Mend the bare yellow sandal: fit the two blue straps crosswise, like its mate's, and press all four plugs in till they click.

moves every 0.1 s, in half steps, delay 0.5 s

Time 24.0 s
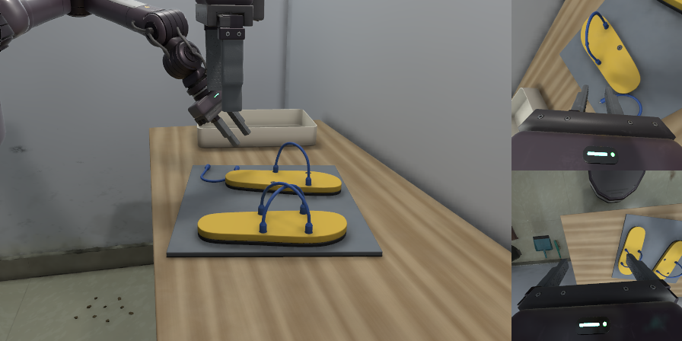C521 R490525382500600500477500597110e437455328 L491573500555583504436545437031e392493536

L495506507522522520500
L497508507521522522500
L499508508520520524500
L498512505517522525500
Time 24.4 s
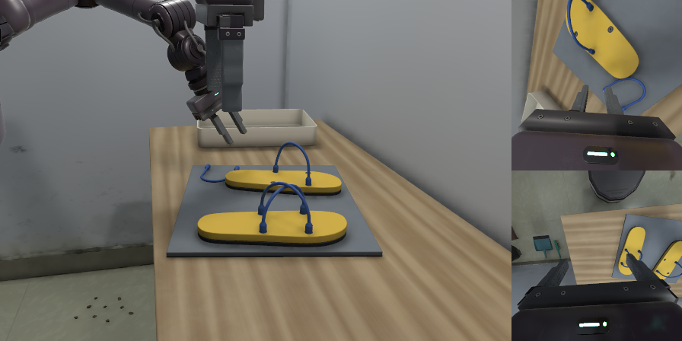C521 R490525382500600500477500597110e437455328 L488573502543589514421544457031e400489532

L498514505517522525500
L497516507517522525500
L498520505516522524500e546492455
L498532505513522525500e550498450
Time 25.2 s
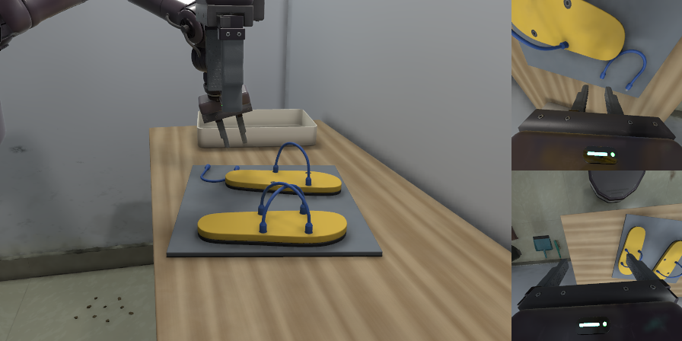C521 R490525382500600500477500597110e437455328 L488578505518594529402520495031e418484518

hold
hold
hold
hold
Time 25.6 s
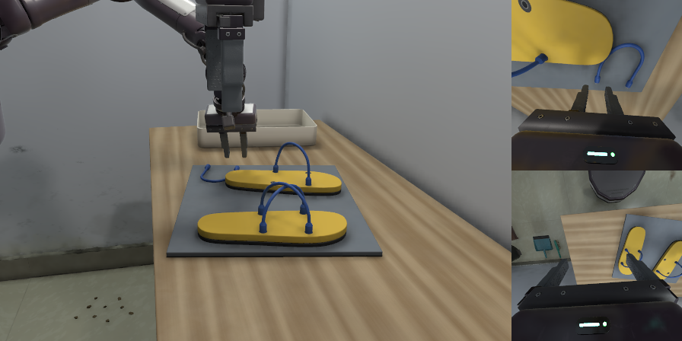C521 R490525381500600500477500597110e437455328 L488587505506593536401502510031e426487509

hold
hold
hold
L498510499
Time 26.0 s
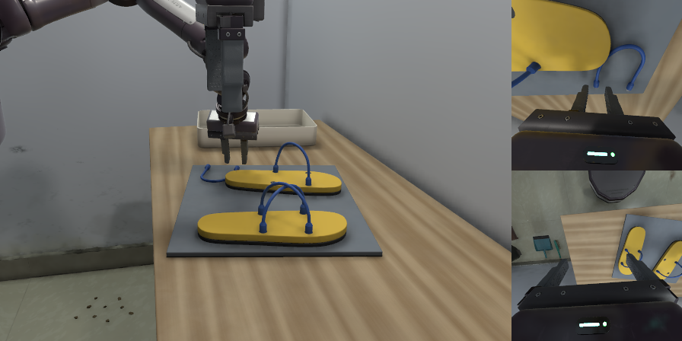C521 R490525381500600500477500597110e437455328 L488589506504593536401500512031e427488509

L499520497
L501524498501500498500
L500522500503500499500
L497512501
L498502499
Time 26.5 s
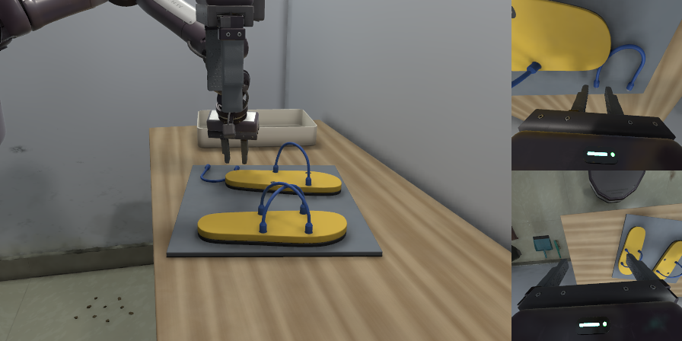C521 R490525381500600500477500597110e437455328 L488589506504593536401500512031e427488509

hold
L498500499500500500469
hold
hold
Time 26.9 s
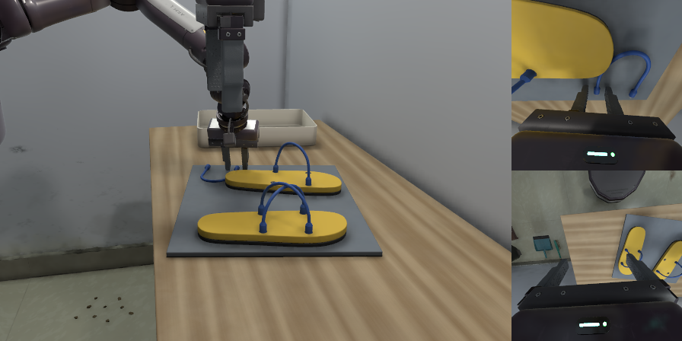C521 R490525382500600500477500597110e437455328 L488594505504593537401500512031e429491508

hold
hold
L496500500
hold
hold
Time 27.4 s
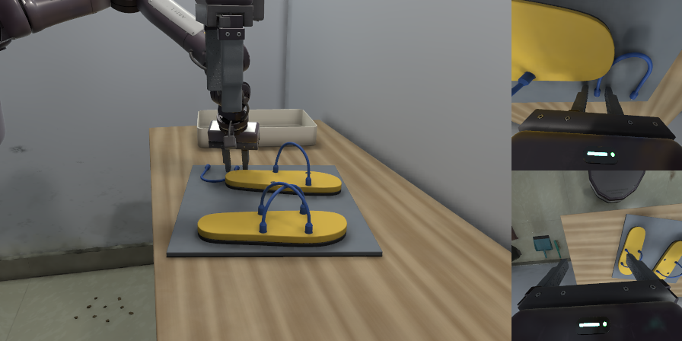C521 R490525381500600500477500597110e437455328 L488594505504593537401500512031e429491507

hold
hold
L496476500492498494500
L498452499485494489500
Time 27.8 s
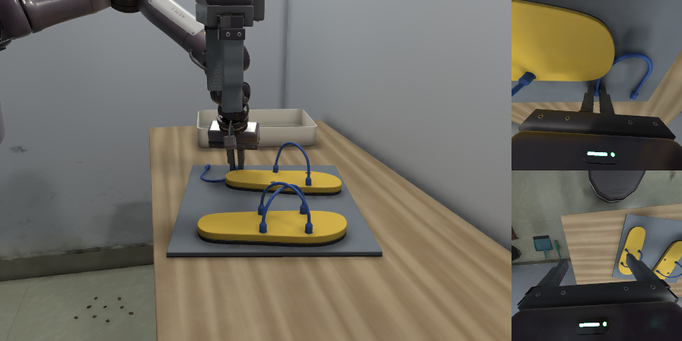C521 R490525381500600500477500597110e437455328 L488594505505593537401500512010e429491507

L506434496479490484500
L513430495473488482500
L524434491471488481500
L531444485470488483500
L536450483470488485500
L538452484470488485500
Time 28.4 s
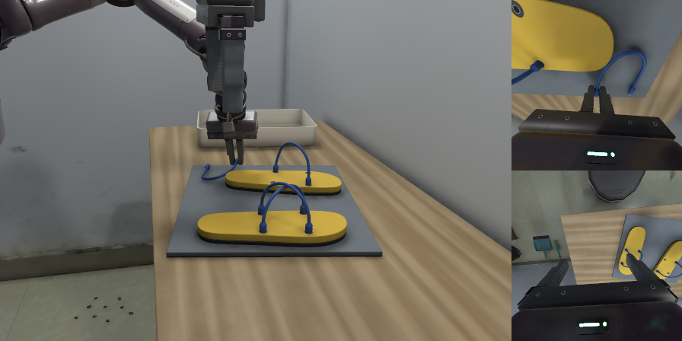C521 R490525382500600500477500597110e437455328 L489586505510595528401508507010e422486514

L537454481470488485500
L536456483470488485500
L536460483467488486500
L536464483466490487500
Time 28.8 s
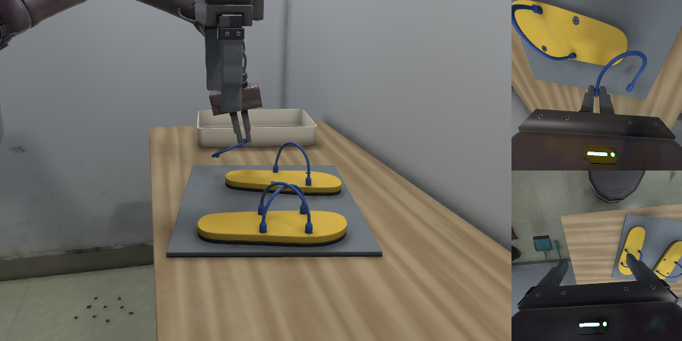C521 R490525382500600500477500597110e437455328 L495573502521597508403522494010e413485522

L536470483467490490500
L534476482467490490500
L533480484467490490500
L533482484465490491500
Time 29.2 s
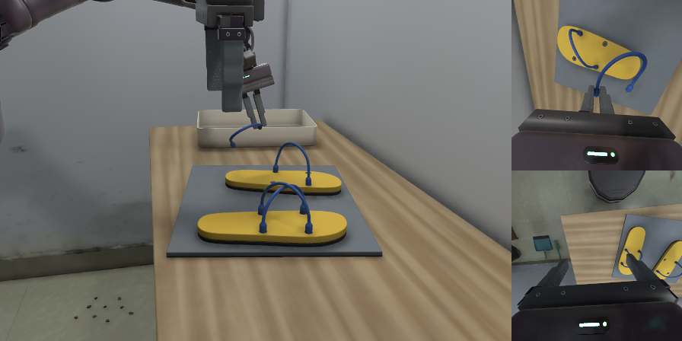C521 R490525382500600500477500597110e437455328 L505563498533593484407529477010e409487526

L531486483464490493500
L531488485466492494500
L531490483466492494500
L531492483465492496500
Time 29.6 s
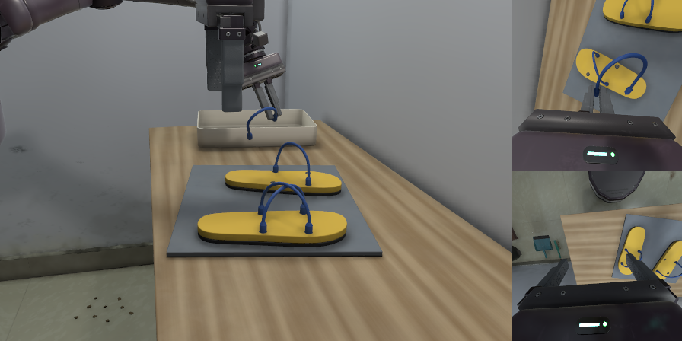C521 R490525382500600500477500597110e437455328 L512558495541585467411529464010e408492528

L531496485465494496500
L529502484465496496500
L523524488469496497500
L514546493474496500500
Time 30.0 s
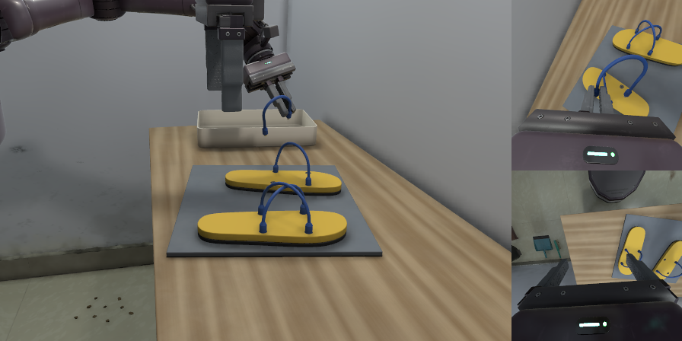C521 R490525382500600500477500597110e437455328 L520556491547572448415521452010e409499529

L505558493481498498500
L500562496487498499500
L498566499489498500500
L498562499489500500500
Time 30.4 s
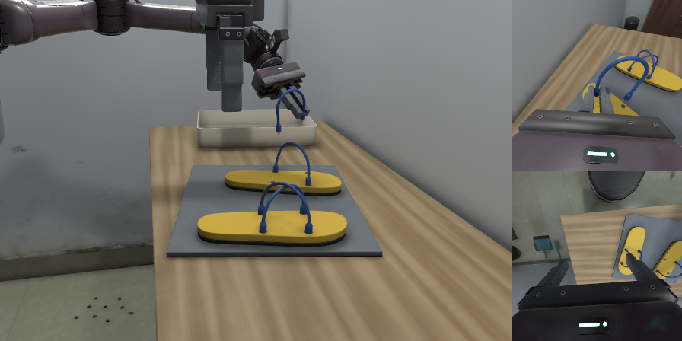C521 R490525382500600500477500597110e437455328 L526558489550555434417509445010e412508528

L503556503494500499500
L509544508496498500500
L512530507
L508518506
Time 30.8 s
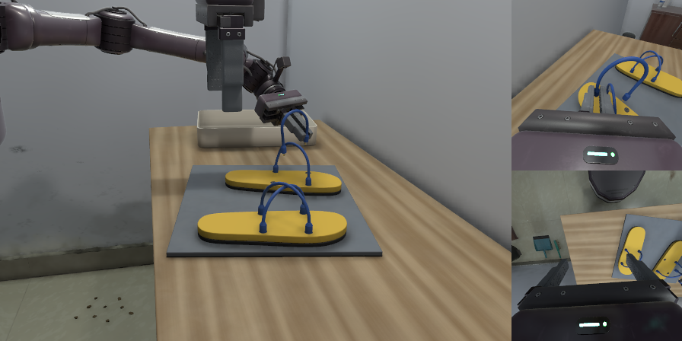C521 R490525382500600500477500597110e437455328 L528572488552547428418502443010e414518526

L503506503503500499500
hold
hold
hold
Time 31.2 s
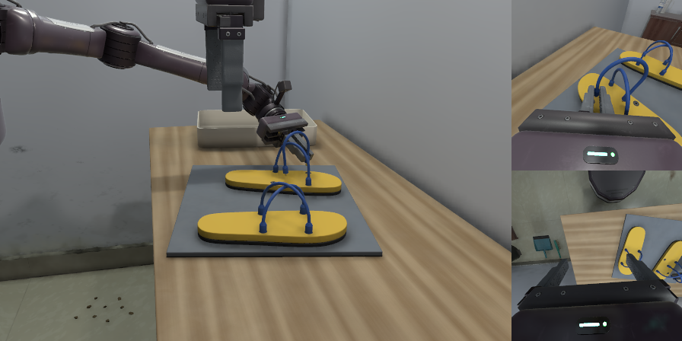C521 R490525382500600500477500597110e437455328 L530582490552543426418500442010e418525522

hold
hold
hold
L496500500
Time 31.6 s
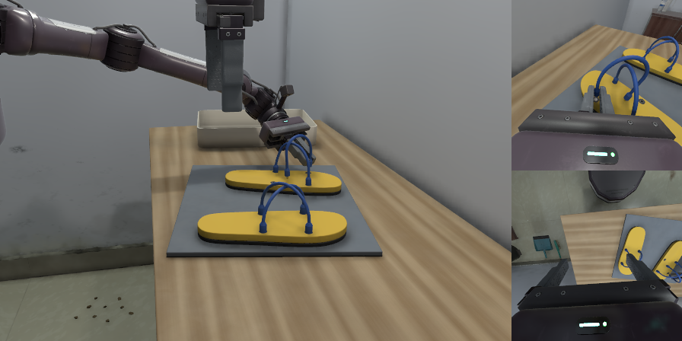C521 R490525382500600500477500597110e437455328 L530583490552544427418501442010e419525521

L495502502
L497504503
L498504499
L500508496
L500514496
L497522497
L494530499499500502500
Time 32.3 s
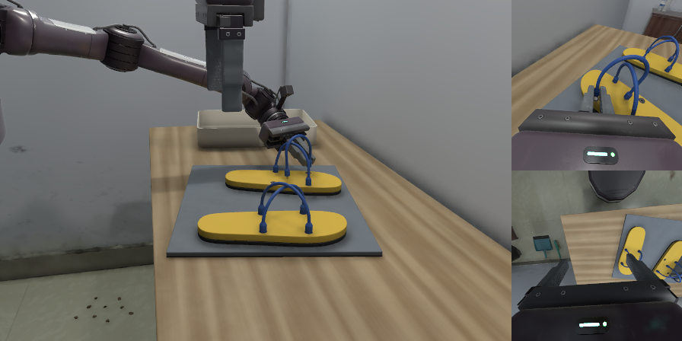C521 R490525382500600500477500597110e437455328 L530584491552544427418501442010e419525521

L493542501
L497542503
L497538503
hold
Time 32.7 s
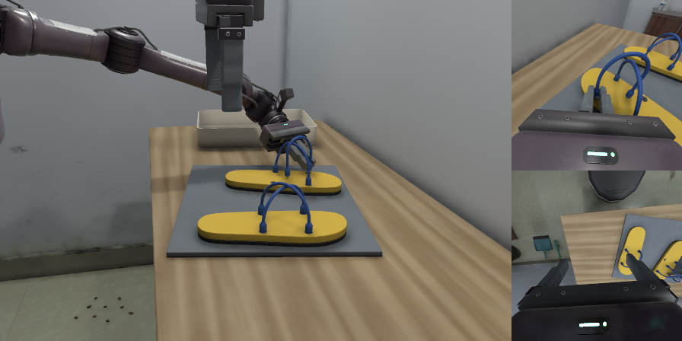C521 R490525382500600500477500597110e437455328 L531586491552543426418501443010e420527519

hold
hold
L497532503
L497520501
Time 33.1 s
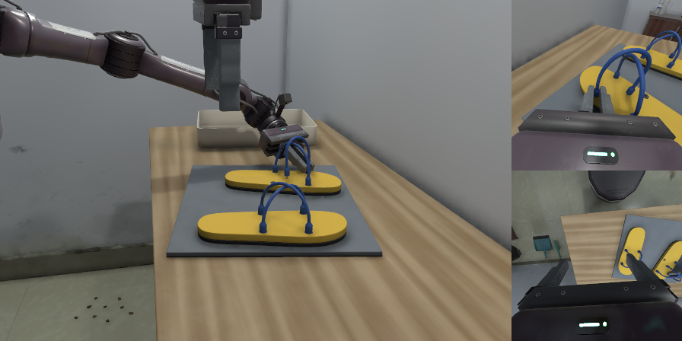C521 R490525381500600500477500597110e437455328 L530588491552540425418501443010e421529517

L500508500
L500500500505498504500
L498494499
L496492498
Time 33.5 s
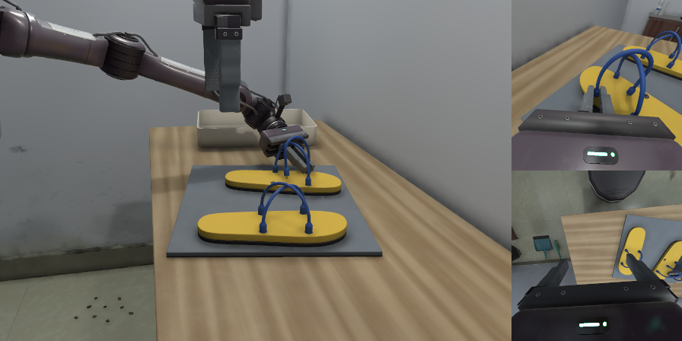C521 R490525381500600500477500597110e438455328 L530588491552540425418501443011e422529517

hold
hold
hold
hold
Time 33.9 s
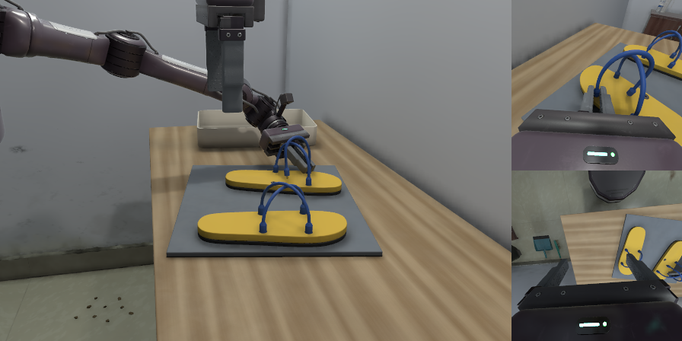C521 R491526382500600500477500597110e437455328 L531588491551543426418500443011e421528519

hold
hold
hold
hold
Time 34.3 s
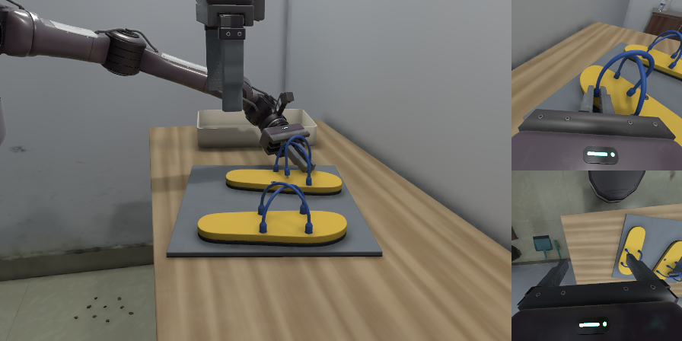C521 R490525382500600500477500597110e437455328 L531587491552544426418500442011e420527519

hold
L497500497
L497502497500500500515
hold
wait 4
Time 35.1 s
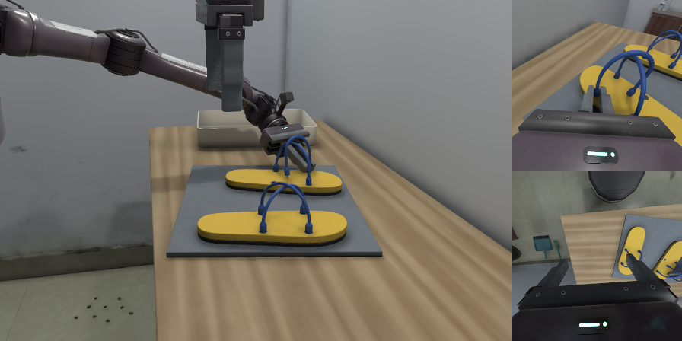C521 R490525382500600500477500597110e437455328 L531588491552544426418500442011e420527519

L495496502
L484490517
L472480534
L459472548500498500500
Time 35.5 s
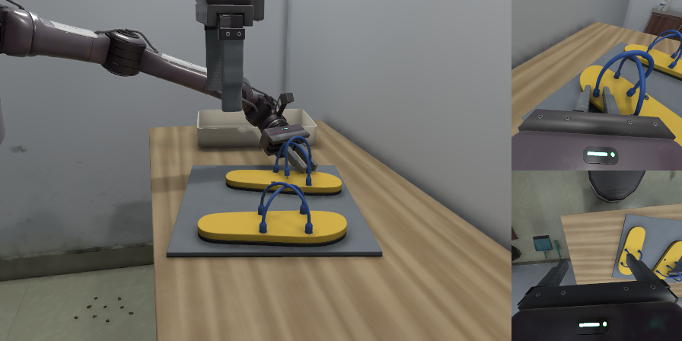C521 R490525382500600500477500597110e437455328 L531588491552544426418500443026e420527519

L452470551499494502500
L451476537501484503500
L454484515504472506500
L460488498504466506500
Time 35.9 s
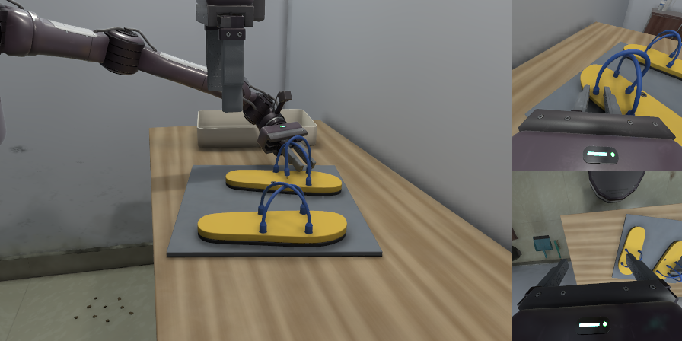C521 R490525382500600500477500597110e437455328 L527585496552544427418500442026e417526522

L465492489502464505500
L470494485500466504500
L470496483501466503500
L473496482501464503500
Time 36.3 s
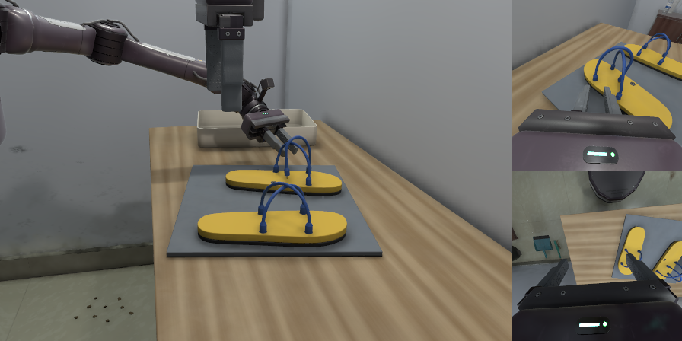C521 R490525382500600500477500597110e437455328 L518581503559546434426499433026e401522533

L475498478501464503500
L479500473500466500500
L483502469501466498500
L489504465499464497500
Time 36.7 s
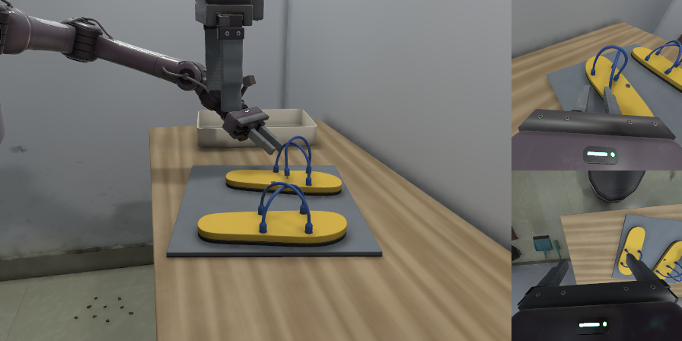C521 R490525382500600500477500597110e437455328 L511580500573549453447497415026e386522539

L493504460499464497500
L495506456499464497500
L500506456498464495500
L512508462498468495500
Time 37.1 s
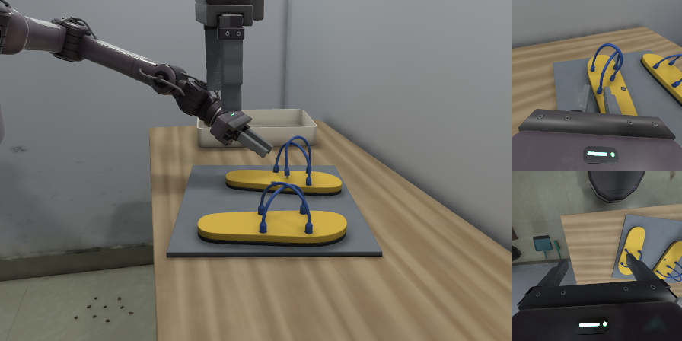C521 R490525382500600500477500597110e437455328 L506580495583549474472497404026e381523540

L526512470500474496500e562530473
L531510483500484496500
L528504495501494498500
L515500500
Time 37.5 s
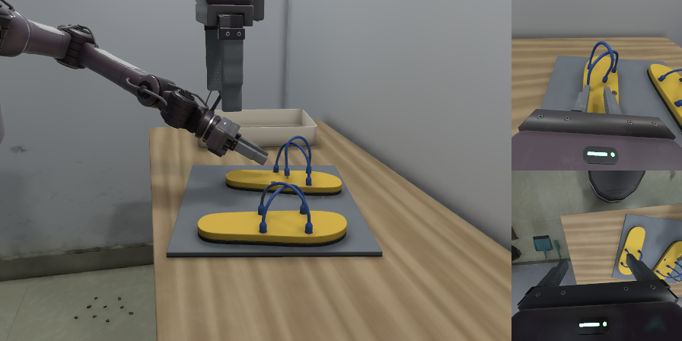C521 R490525382500600500477500597110e437455328 L506581486588547497499495400026e387528537

L504498502
hold
hold
hold
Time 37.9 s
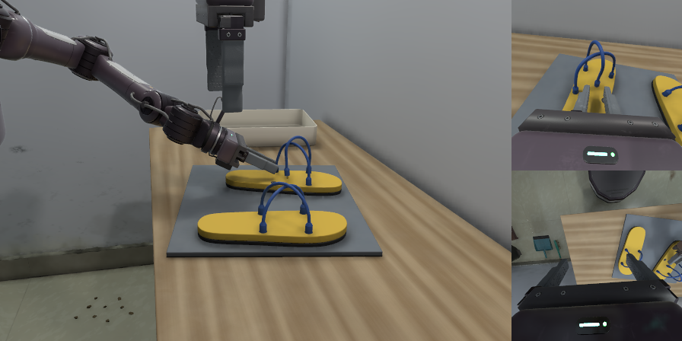C521 R490525382500600500477500597110e437455328 L512584482589545508512495401026e396533533

hold
hold
hold
hold
hold
